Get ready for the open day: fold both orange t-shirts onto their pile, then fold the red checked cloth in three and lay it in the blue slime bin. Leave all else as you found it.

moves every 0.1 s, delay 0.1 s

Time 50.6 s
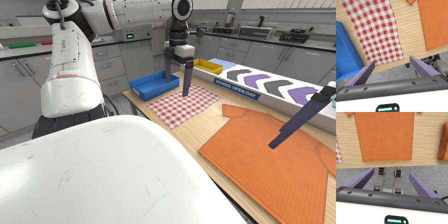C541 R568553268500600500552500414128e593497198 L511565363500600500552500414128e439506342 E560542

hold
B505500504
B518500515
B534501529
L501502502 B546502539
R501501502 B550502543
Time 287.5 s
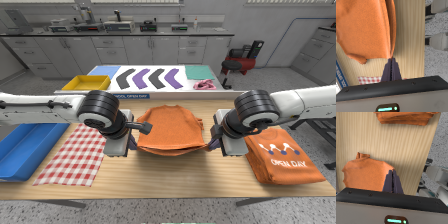C545 R546607303500598519501519402003e618519279 L469606302500598519502519402003e394539283 E500546

R500524477497500500500e497510505 L500524477497500500500
R500523479497500500500e497509505 L500523478497500500500
R500522480497500501500 L500522480497500500500
R500521481497500501500 L501521482497500500500
R500520483498500500500 L501520483e502509500
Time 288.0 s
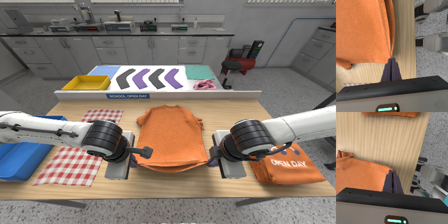C545 R546620291499599514501514401003e617525281 L469619290500599514502514401003e394547282 E500546

R500520483498500500500 L500519484498500500500
R500518484 L500518485
R500517486499500500500 L500517485498500500500
R500516488499500500500 L500516487
R500514489498500500500 L500514489
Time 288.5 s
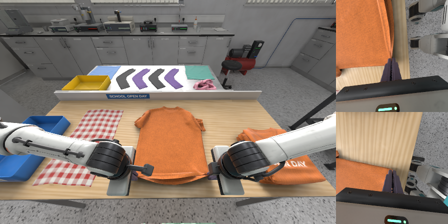C545 R547630283499599511501511401003e616533283 L469630281499599511502511401003e395553282 E500546

R500508493 L500508493
L500502498
L499500500499500500500
hold
L500500500
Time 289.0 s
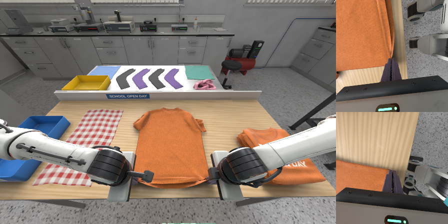C545 R547633280499599510501510401003e615536284 L469633279500599510502510401003e395556281 E500546

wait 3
R500501500500500500518 L500500500500500500518
hold
R500500500
hold
hold
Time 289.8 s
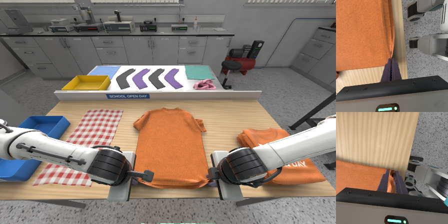C545 R547633280499599510501510401021e615536284 L469633279500599510502510401008e395556281 E500546

hold
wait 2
R500500499 L500501499499500500500
R501502496497500499500 L500502497496500500500
R501503493494500499500e498497503 L500503493493500500500
R500503490491499500500e498495501 L500503490491501499500e500498499
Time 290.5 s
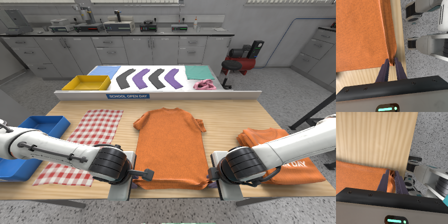C545 R547634279500600507501507400021e615536284 L469633278500600506502506400021e395556281 E500546

R500502487490499500500 L500503488490500499500e497500498
R500502485489500500500 L500502486489500500500
R500500485489500500500 L500500485489500500500
R501496486491500500497 L500496485491500500500
R500491487493500500509 L500490488494500500500
